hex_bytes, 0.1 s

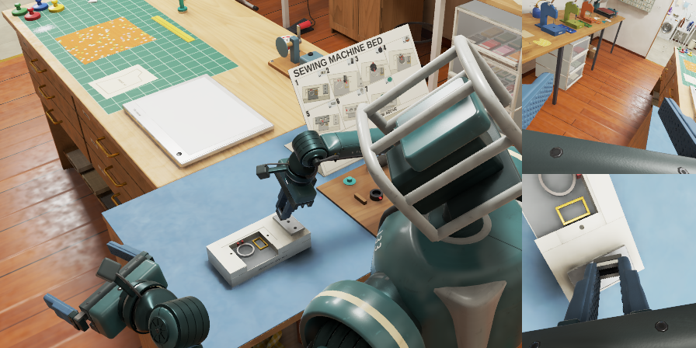R -21 981 1156, -31 93 19, -36 -30 88, 20. L -311 678 675, -76 17 63, 63 -7 78, 110. Base. Camera 1082, -5 60 80, 100 8 0

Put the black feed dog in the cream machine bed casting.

8D57DF82F8DF777790FFE800800800800800800000800800800
